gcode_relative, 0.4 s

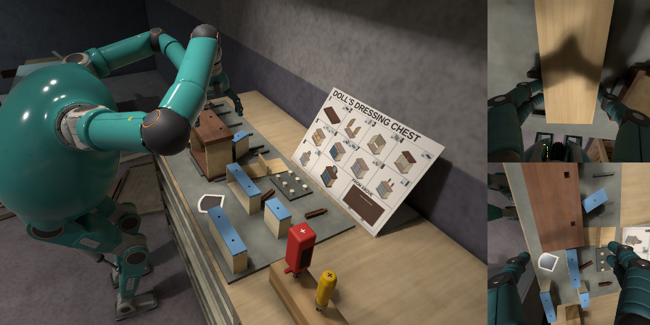R 432 -271 248, 13 9 -99, 99 -9 12, 118, tips 0 -69 145, 12 67 147, -12 67 147. L 428 0 35, -13 1 -99, 8 -100 -2, 78, tips 0 51 146, 12 -45 147, -12 -44 147. Base. Camera 131 -1042 689, 36 71 -60, 89 -45 0

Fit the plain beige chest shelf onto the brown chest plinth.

T1 G91 G1 X0.0 Y0.0 Z0.0 A0.0 B0.0 C0.0 S118.3
T2 G91 G1 X0.0 Y0.1 Z2.5 A0.0 B0.0 C0.0 S60.6
T2 M100 (thumb) 0.0 -10.9 -1.2
T2 M100 (index) 0.0 7.9 -1.0
T2 M100 (middle) 0.0 10.0 -1.0
